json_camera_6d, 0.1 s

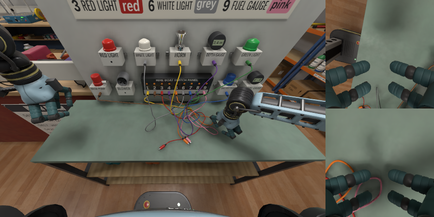R 295 99 539, 17 58 80, 49 65 -58, 22, tips 19 -19 109, 19 19 109, -19 19 109, -19 -19 109. L -327 16 363, 0 67 74, -27 -72 64, 25, tips 19 21 109, 19 -21 109, -19 -21 109, -19 21 109. Base. Head 0 48. Camera 502, 0 -67 -74
{"right": {"position": [0.295, 0.099, 0.539], "rotation": [0.856, -0.489, 0.168, 0.487, 0.654, -0.579], "gripper": 0.022, "thumb": [0.019, -0.019, 0.109], "index": [0.019, 0.019, 0.109], "middle": [-0.019, 0.019, 0.109], "ring": [-0.019, -0.019, 0.109]}, "left": {"position": [-0.327, 0.016, 0.363], "rotation": [-0.963, 0.202, -0.179, -0.270, -0.717, 0.643], "gripper": 0.025, "thumb": [0.019, 0.021, 0.109], "index": [0.019, -0.021, 0.109], "middle": [-0.019, -0.021, 0.109], "ring": [-0.019, 0.021, 0.109]}, "base": [0.000, 0.000, 0.000], "head": [-0.001, 0.838]}

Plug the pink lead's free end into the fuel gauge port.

{"right": {"position": [0.254, 0.117, 0.510], "rotation": [0.983, -0.150, -0.109, 0.040, 0.744, -0.667], "gripper": 0.022, "thumb": [0.019, -0.019, 0.109], "index": [0.019, 0.019, 0.109], "middle": [-0.019, 0.019, 0.109], "ring": [-0.019, -0.019, 0.109]}, "left": {"position": [-0.327, 0.016, 0.363], "rotation": [-0.963, 0.202, -0.179, -0.270, -0.716, 0.643], "gripper": 0.026, "thumb": [0.019, 0.022, 0.109], "index": [0.019, -0.021, 0.109], "middle": [-0.019, -0.021, 0.109], "ring": [-0.019, 0.021, 0.109]}, "base": [0.000, 0.000, 0.000], "head": [-0.003, 0.837]}
